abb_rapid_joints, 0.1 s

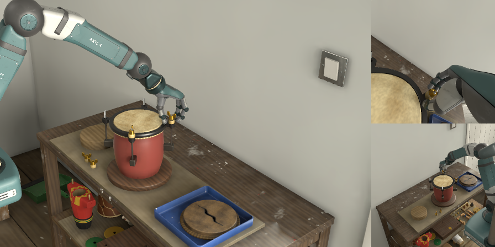R joints 11 24 103 16 0, 642 -96 229, 0 0 -100, 98 -19 0, 27, tips 15 26 124, 24 67 126, 6 68 125. Torso joints 619. Base. Camera -288 -1314 1029, 56 68 -47, 78 -62 2
MoveAbsJ [10.9,23.6,103.0,16.5,0.0], vmax, fine, tool0;
g_MoveTo 26.9;
Set_thumb [15.0,25.6,124.3];
Set_index [23.9,67.4,125.7];
Set_middle [5.7,67.6,125.3];
Set_torso [619.4];
Set_base [0.0,0.0,0.0];

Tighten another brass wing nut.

g_MoveTo 31.5;
Set_thumb [15.0,22.8,124.2];
Set_index [23.9,70.3,125.7];
Set_middle [6.4,69.7,125.3];
Set_base [0.1,0.0,0.0];
